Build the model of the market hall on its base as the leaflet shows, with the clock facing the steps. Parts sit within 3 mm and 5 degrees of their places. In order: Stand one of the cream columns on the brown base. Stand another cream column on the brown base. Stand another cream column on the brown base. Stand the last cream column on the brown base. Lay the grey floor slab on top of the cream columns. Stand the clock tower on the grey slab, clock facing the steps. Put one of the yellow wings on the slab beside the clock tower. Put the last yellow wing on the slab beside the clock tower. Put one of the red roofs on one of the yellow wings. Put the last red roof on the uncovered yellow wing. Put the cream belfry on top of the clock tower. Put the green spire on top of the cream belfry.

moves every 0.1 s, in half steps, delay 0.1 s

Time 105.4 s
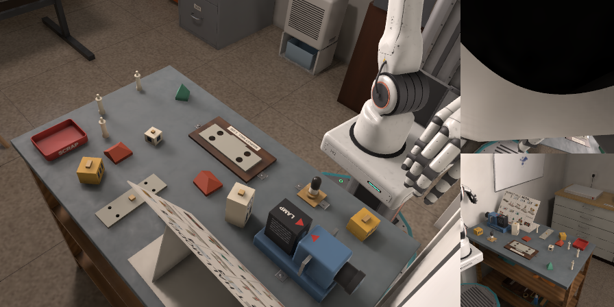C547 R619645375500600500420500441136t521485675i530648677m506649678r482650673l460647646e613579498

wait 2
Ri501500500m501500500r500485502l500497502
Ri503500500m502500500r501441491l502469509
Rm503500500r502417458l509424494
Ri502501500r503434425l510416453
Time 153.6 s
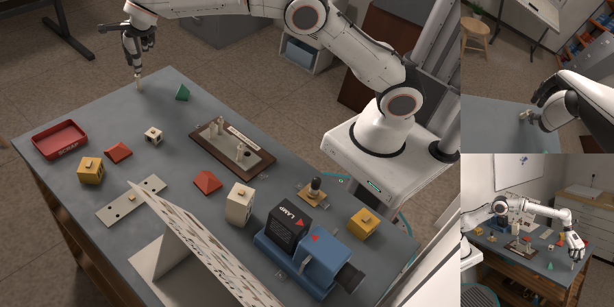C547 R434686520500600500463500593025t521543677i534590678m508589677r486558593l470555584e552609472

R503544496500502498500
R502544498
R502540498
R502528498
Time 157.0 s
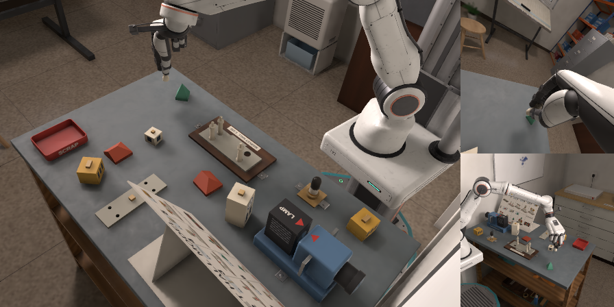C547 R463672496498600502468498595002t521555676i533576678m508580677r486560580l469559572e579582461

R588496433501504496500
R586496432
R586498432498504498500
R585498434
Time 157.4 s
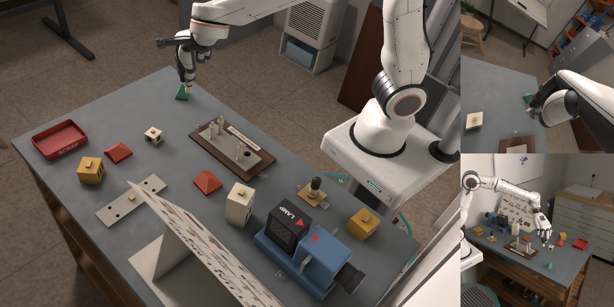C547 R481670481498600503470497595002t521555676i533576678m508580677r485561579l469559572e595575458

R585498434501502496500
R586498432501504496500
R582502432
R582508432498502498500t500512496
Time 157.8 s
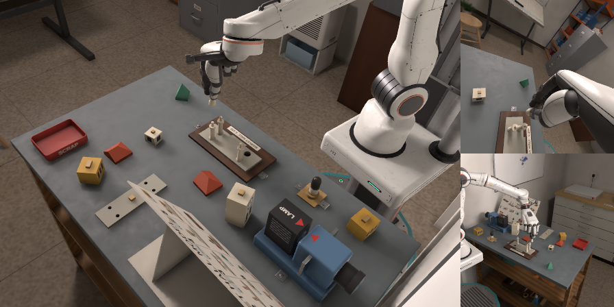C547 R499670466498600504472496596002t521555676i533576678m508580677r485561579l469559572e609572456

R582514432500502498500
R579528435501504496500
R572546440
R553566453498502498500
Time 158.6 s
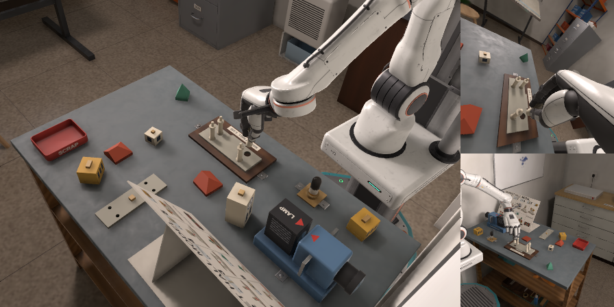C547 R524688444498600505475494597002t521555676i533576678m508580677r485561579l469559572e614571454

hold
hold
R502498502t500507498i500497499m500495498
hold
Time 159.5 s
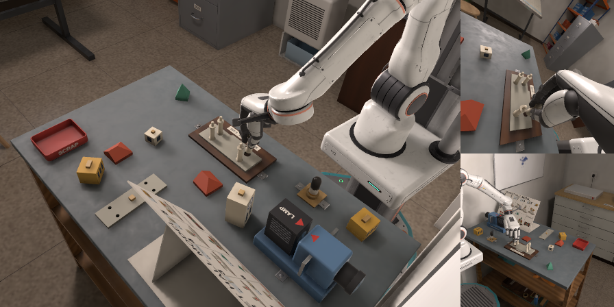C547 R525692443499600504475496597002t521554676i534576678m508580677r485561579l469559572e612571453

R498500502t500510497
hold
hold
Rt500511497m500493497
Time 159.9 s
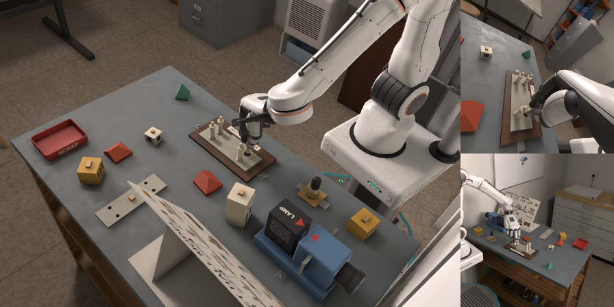C547 R524692443499600504475496597002t521554676i534575677m508580677r485561579l469559572e612571453

hold
Ri499496499m500492497
R498502500500500498500t500511496m500492496
R496504497501500496500t500512496
R496506497501502494500m499491496
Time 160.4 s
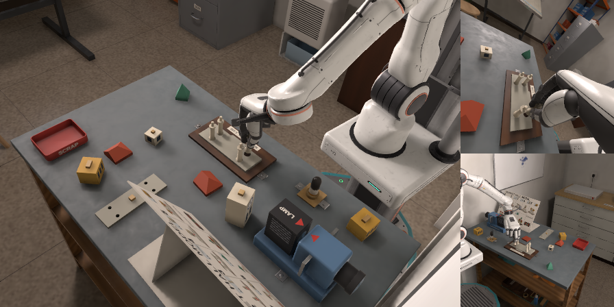C547 R524692443499600504475496597002t521555676i534576678m509580678r485561579l469559572e611571452

R496506499
R498506500498500498500i499495498
R500506500t500513496
R502508502500500500500
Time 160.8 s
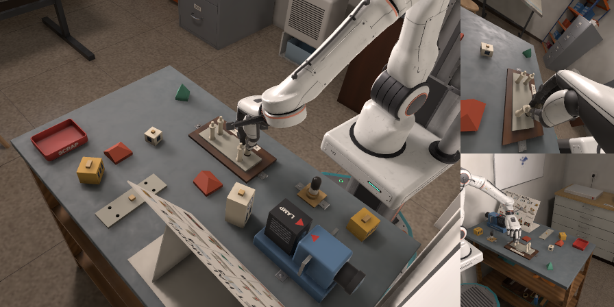C547 R523694443502600504475496597001t521555676i534575678m508579677r485561579l469559572e608572451

R502508502
R502508500
R500508500
R500508500
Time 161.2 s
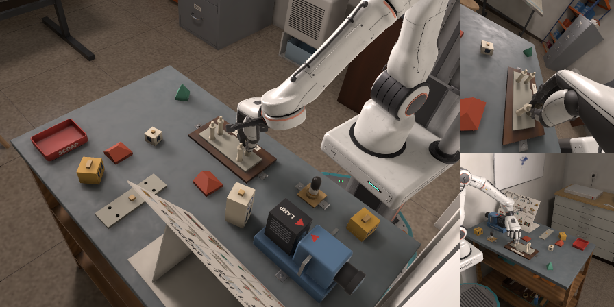C547 R523696443502600505475496597001t521555676i534575677m508579677r485561579l469559572e607572450

R500506500
R500500500
R500498502
hold
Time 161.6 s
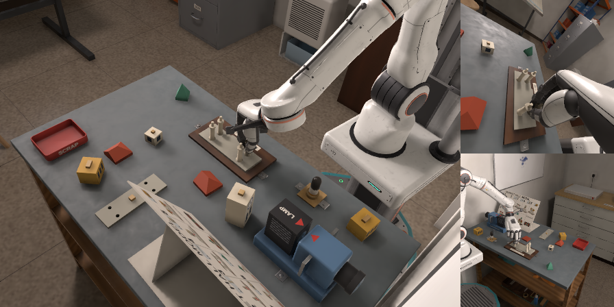C547 R523697443502600505475496597001t521555676i534575677m508579677r485561579l469559572e607572450

hold
R502500500
hold
Rt500512496i499497499
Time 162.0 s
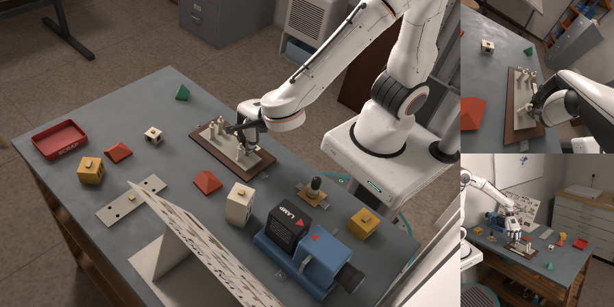C547 R523697443502600504475496597001t521555676i534575677m508579677r485561579l469559572e607572450

Rt500506498i499499499m500496498
Rt500499500i500500499m500500501
Ri500501500m500501500
Rt500499500i500502500m500502500
Rt500498499i500502500m500502499
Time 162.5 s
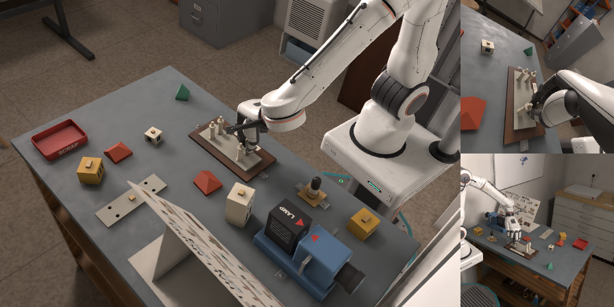C547 R523697443502600505475496597003t521553676i534576677m508580678r485561579l469559572e607572450

Rt500497500i500503500m500503500
Rt500491500i501512501m500510500r500497504l500499502
Ri500512501m500508500r500497509l501497508
Rm501504500r500497509l501498505
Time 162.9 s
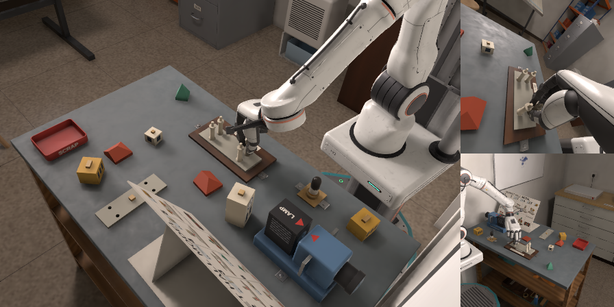C547 R523697443502600505475496597014t521549676i534582677m508586678r485559580l469559573e607572450

Ri499502500r500500503
Rr500500503l501498504
Rr500501505
Rr500500503
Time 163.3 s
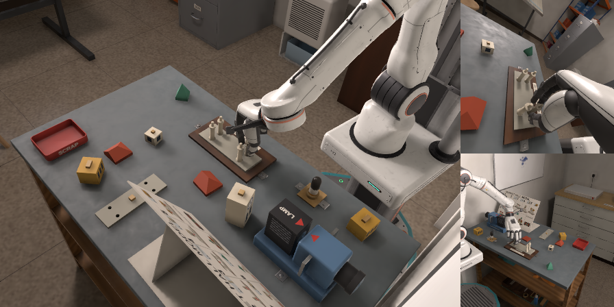C547 R523697443502600505475496597025t521544676i534590678m509590678r486557588l469556579e607572450

Rr500500503l501500502
Rl500501502
hold
R500488502
R500472502
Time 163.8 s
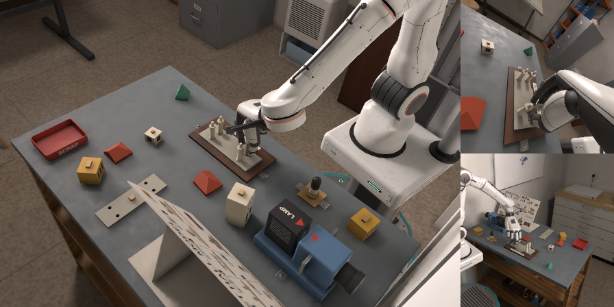C547 R523697443502600505475496597025t521543676i534590678m509590678r486557594l469555584e607572450

R502460500
R502456500
R500466500
R500486502
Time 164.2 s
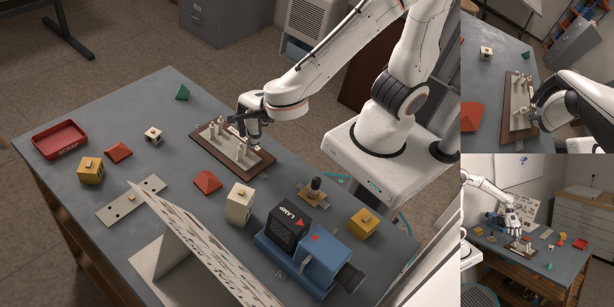C547 R523688443502600504476496597025t521543676i534590678m509590678r486557594l469555584e611571452

hold
hold
hold
Rt500497501i500504501m500498499
Rt500484503i499520504m499488491
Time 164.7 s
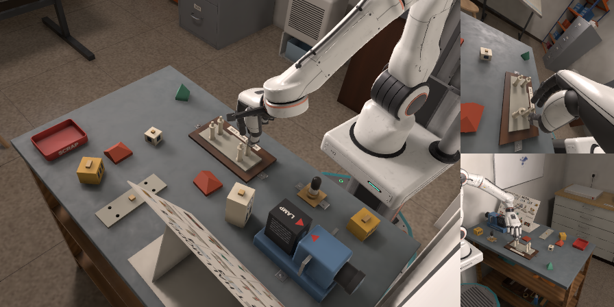C547 R523687443502600504476496597025t521543676i534590678m509590678r486557594l469555584e612571453

Rt500466503i495537503m498472463
Rt501458500i491546498m499477446
Rt501461496i493535495m501490452
Rt500475496i493519495m501500470
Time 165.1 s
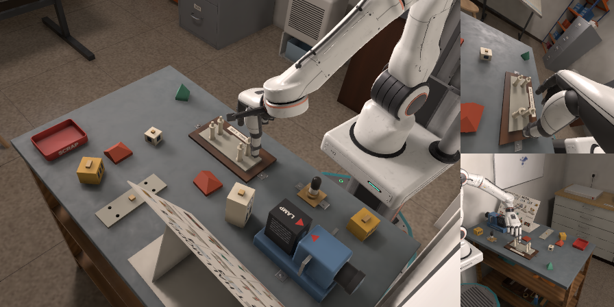C547 R523687443502600505476496597075t522503679i527637680m508562628r486557594l469555584e612571453

Rt500487497m501499486
Rm500500493
hold
Rm500500499
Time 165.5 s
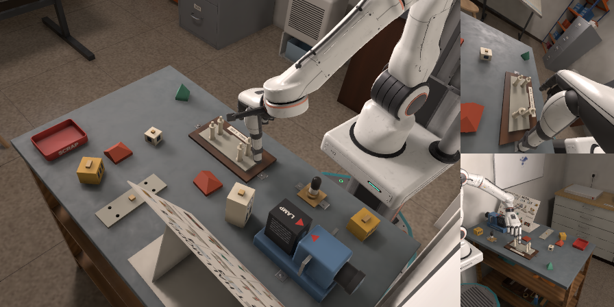C547 R523687443502600505476496597099t522484675i522648676m508562606r486557594l469555584e612571453

R500492498500498500500t500510502i500489502
R496472491500496500500t500515502i500484502
R483458483498492500500t500516501i500484501
R454464471496488499500t500511500i500488500
R427478464496486499500t500510500i500488500
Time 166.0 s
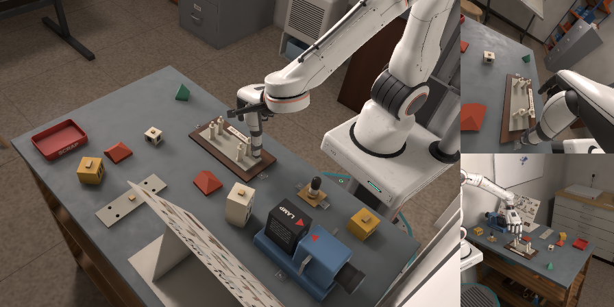C547 R522682441502600504472497596076t522499677i522632678m509562606r486557594l469555584e613571454

R412494460498486500500t500512500i500488500
R406506460498486502500t500511500i500488498
R405514462498486502500t500510500i500488491
R405514462496488501500t500508497i501488483
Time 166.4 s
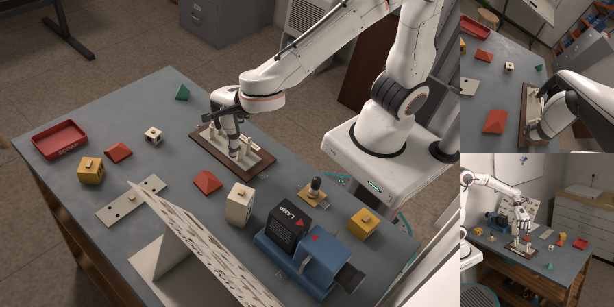C547 R503680432503600503462499593054t522513677i522616677m509562606r486557594l469555584e601574447

R406512460495488503500t500509491i502489482
R404508460495488503500t501510482i502490489
R406504458497486504500t500506487i501490496
R406498458497486504500t500504490i501494500
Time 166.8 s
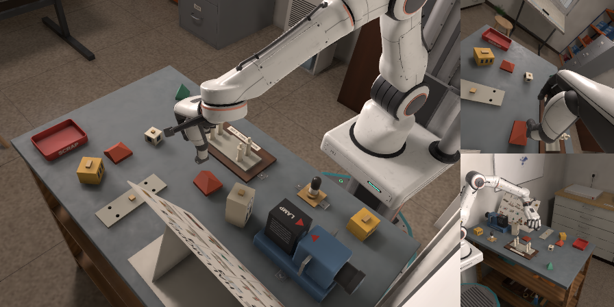C547 R483683424503600501454501589032t523527667i524599657m509562606r486557594l469555584e586582440

R406490456495486503500t501508494i501495500
R409486455495486503500t502511496
R409486453495486503500t502510498i500497500
R413496452496484501500t501506499
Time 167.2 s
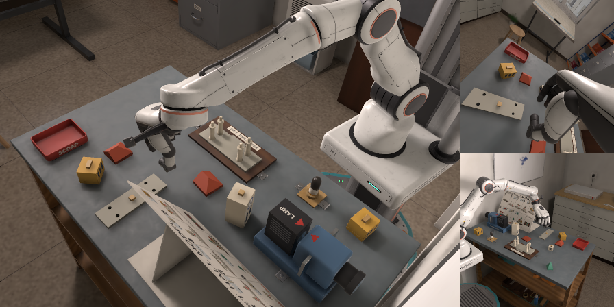C547 R462681414504600500445502584019t524536656i525591657m509561606r486557594l469555584e572592434

R423524455494480501500t500502500
R444556463493480503500t500501500
R474578477493482503500t500498499i500498499
R498582489495486503500t500501499i500500499
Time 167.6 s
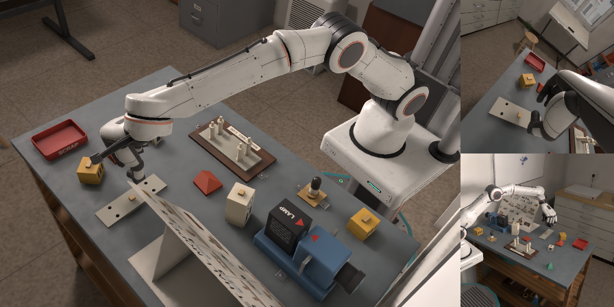C547 R446687405505600498434505575012t525542655i525590657m509561606r486557594l469555584e560606428

R510568500495490503500t500501500
R512548502
R508522503498498502500
R504506501
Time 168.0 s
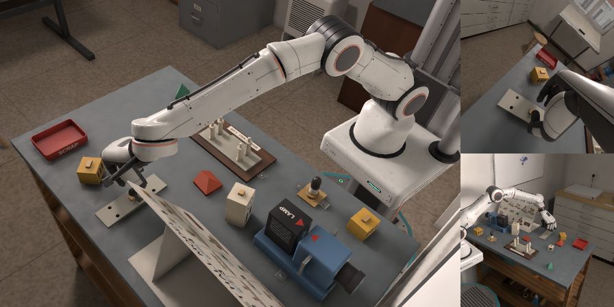C547 R446702403505600496429506570012t525543655i525590656m509561606r486557594l469555584e560607429

hold
hold
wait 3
R502514500
R502530498
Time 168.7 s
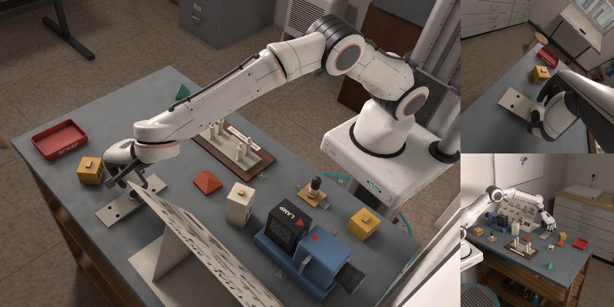C547 R446703403505600496428506569012t525543655i525590656m509561606r486557594l469555584e560607429

R502536498
R502526500500500502500
R502514502
hold
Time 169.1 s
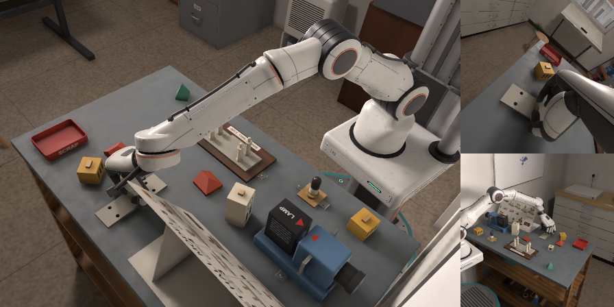C547 R446709403505600496428506569012t525543655i525590656m509561606r486557594l469555584e559609428

R502498500
Ri500500501
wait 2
Rt500505500i500495500
hold
Ri500495500
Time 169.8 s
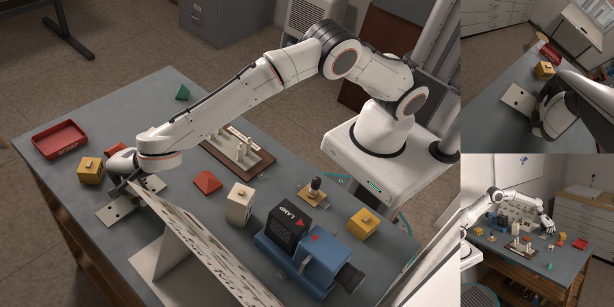C547 R446710403504600496428506569010t525544655i525589657m509561606r486557594l469555584e559609428

Rt500503500i501495500
Ri501495500
Rt500503500i501495500
Rt500503500i500495500
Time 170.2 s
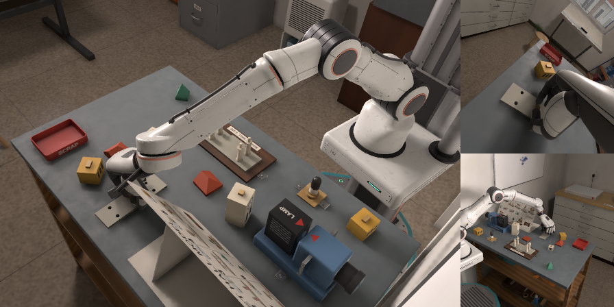C547 R446710403504600496428506569001t525549655i526583657m509561605r486557594l469555584e559609428

Rt500504500i500495500
Rt500501499i500499499m500500499
Rt500503497i500497497m500500497r500500497l501501498
R499488506500496500500m500500496r500500496l501501496
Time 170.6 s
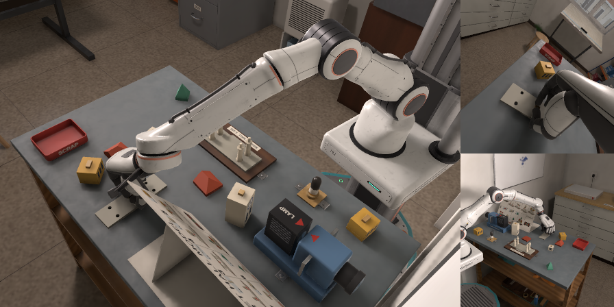C547 R446710403504600496428506569000t525550655i526580657m509561605r486557594l469555584e559609428

R491468515500492500500t501505498i501495498m500500495r500500496
R486448534500482500500m500500495r500500496l500501496
R482436556500468500500t501506498i501494498m500500496r500500496l500501497
R497436575498456500500t501507497m500500496r500501496l500501497
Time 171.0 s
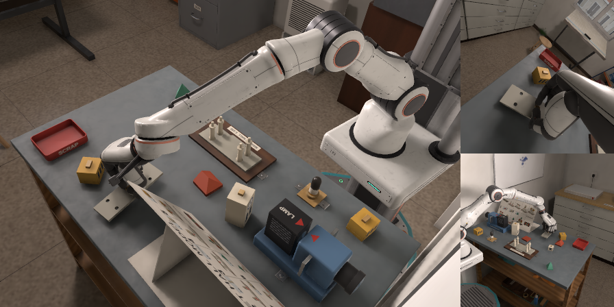C547 R444703408505600497421506561000t525550655i526579657m509562598r486557588l470557579e560606431

R528442580498452502500i501493497m500500496r500501496l500501497
R554444583498452502500
R571448580500452502500t501509497m500501496r500501497l500501497
R576456573500454500500
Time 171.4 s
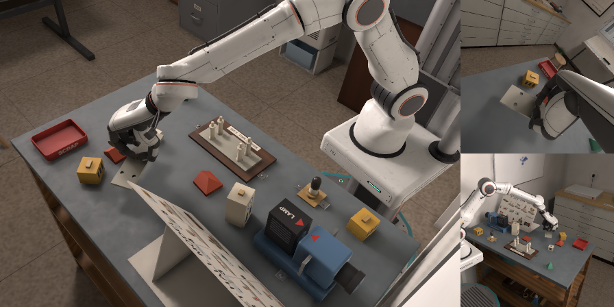C547 R451690425505600498404506529000t525550655i526579657m509562594r486558584l469558576e572589445

R576466561498458500500t501509496i502492496m500501497r500501497l501501498
R574470550498462500500
R574476542500464498500m500501498r499502498l500500499
R577478536500464498500
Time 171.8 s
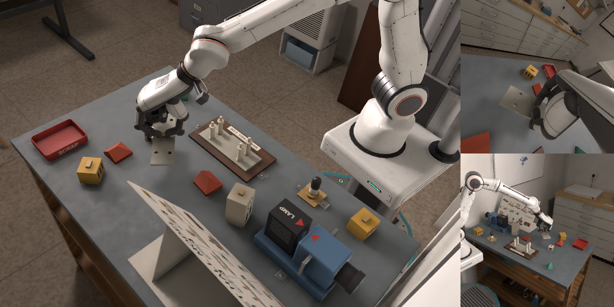C547 R467684438504600500400504498000t524551655i527579657m509563590r486559581l469559573e589578455

R579482533498464498500
R580484529499464496500
R585488524499462496500
R592492521499460496500
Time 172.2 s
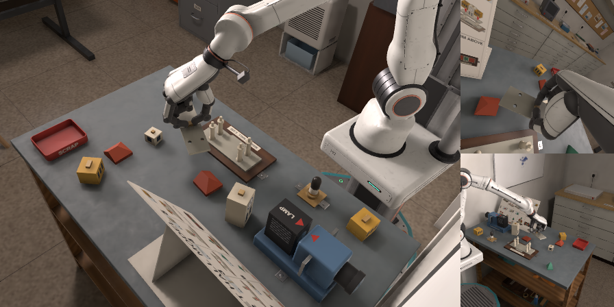C547 R484680445504600503405505471000t524551655i527579657m509564589r485560580l468559573e604572460

R596498520498458498500
R594506519498456498500
R586518518499456496500
R558528515499466496500
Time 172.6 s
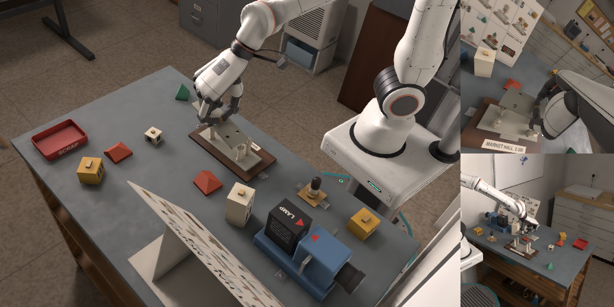C547 R504681449502600504419504442000t524551655i527579657m509564589r485560580l468559573e618570461

R533530510497476493500
R513518504
R504504501
R502498498500500498500
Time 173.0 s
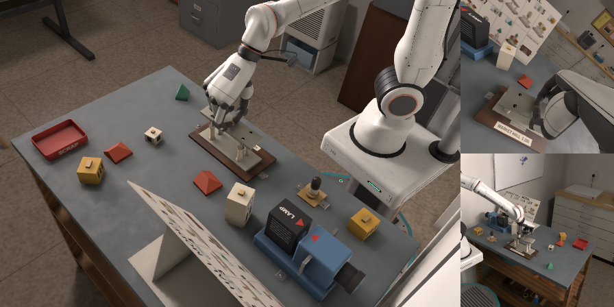C547 R511686451503600504428505431000t524551655i527579657m509564589r485560580l468559573e618570462

hold
hold
hold
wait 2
R500500500498502500500
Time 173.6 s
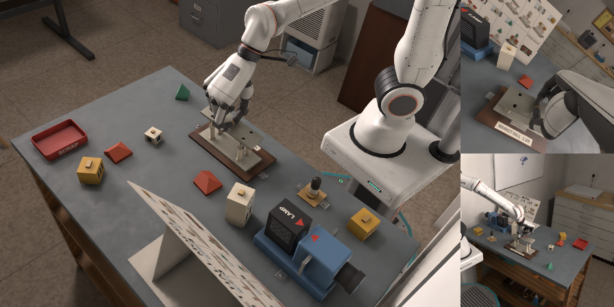C547 R511686451504600504428506431000t524551655i527579657m509564589r485560580l468559573e618570462

R500502502496504497500
R500504502495506495500
R498506502495506495500
R498506502495506495500
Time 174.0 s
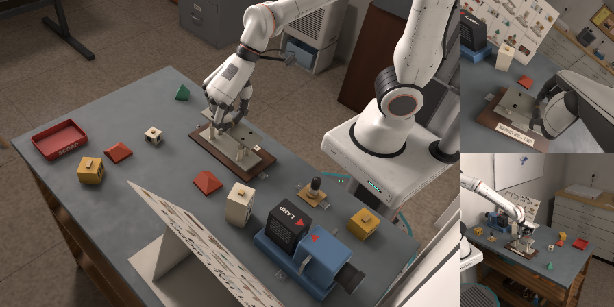C547 R511686451506600501426505433000t524551655i527579657m509564589r485560580l468559573e616570462

R498504502495508495500
R500504500494506497500
R500508500
R502510500
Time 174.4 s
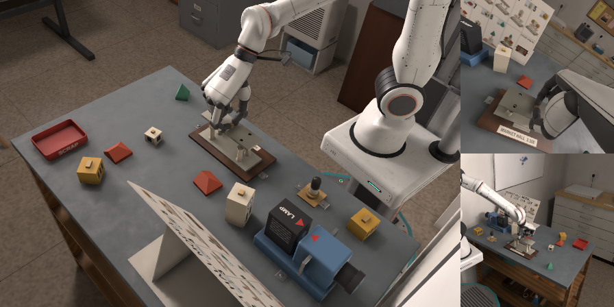C547 R510688451509599497423505436000t524551655i527579657m509564589r485560580l468559573e614571462

R502510500
R500508500
R500508500
R500508500
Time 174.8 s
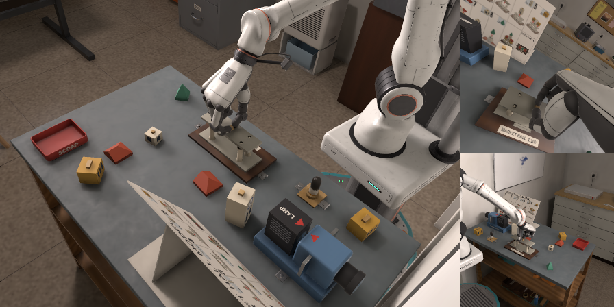C547 R510690451509599497424505436000t524551655i527579657m509564589r485560580l468559573e612571463

R502510500
R502510500
R502510500
R502506500
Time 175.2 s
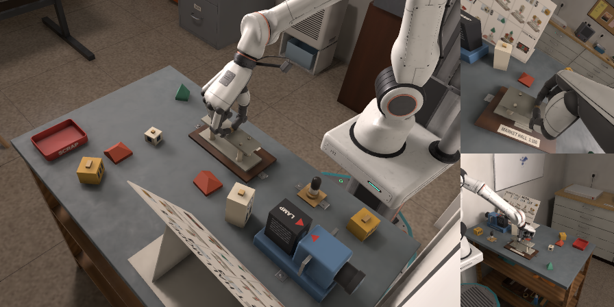C547 R510693451509600497424505436000t524551655i527579657m509564589r485560580l468559573e611571463

R502498500t502508496r500501499
hold
hold
hold
